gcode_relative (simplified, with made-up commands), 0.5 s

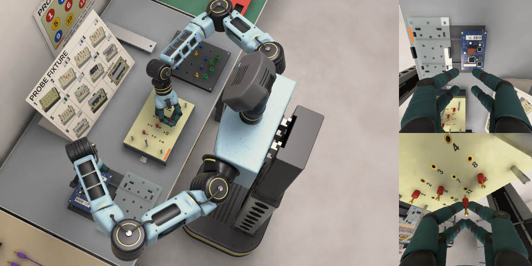R 325 -8 99, -36 36 -86, -71 -70 0, 5, tips 18 -10 129, 19 11 130, -19 4 130, -19 -5 130. L 461 300 179, 0 0 -100, 100 -2 0, 22, tips 19 19 131, 19 -19 131, -19 -19 131, -19 19 131. Base. Camera 11 568 1672, 12 -34 -93, -91 -42 4

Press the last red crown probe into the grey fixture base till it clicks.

T1 G91 G1 X-0.2 Y-1.2 Z-2.6 A0.0 B0.0 C0.0 S0.0
T2 G91 G1 X0.0 Y0.0 Z0.0 A0.0 B0.0 C0.0 S21.9
